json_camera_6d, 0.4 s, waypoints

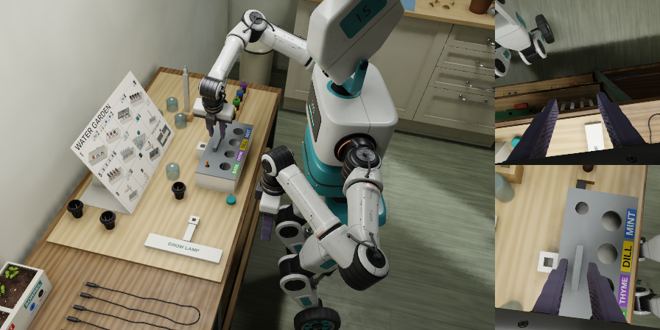R -108 -112 1511, 1 46 89, 97 21 -12, 30. L 58 172 1183, -5 70 71, -22 68 -69, 60. Base. Camera 1148, 6 -70 -71
{"right": {"position": [-0.108, -0.112, 1.511], "rotation": [0.236, -0.863, 0.448, 0.972, 0.205, -0.116], "gripper": 0.030}, "left": {"position": [0.058, 0.172, 1.183], "rotation": [0.973, 0.195, -0.123, -0.225, 0.683, -0.695], "gripper": 0.060}, "base": [0.000, 0.000, 0.000]}

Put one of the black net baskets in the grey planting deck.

{"right": {"position": [-0.107, -0.112, 1.512], "rotation": [0.236, -0.863, 0.447, 0.972, 0.205, -0.116], "gripper": 0.030}, "left": {"position": [0.057, 0.172, 1.183], "rotation": [0.973, 0.195, -0.123, -0.225, 0.683, -0.695], "gripper": 0.060}, "base": [0.000, 0.000, -0.120]}
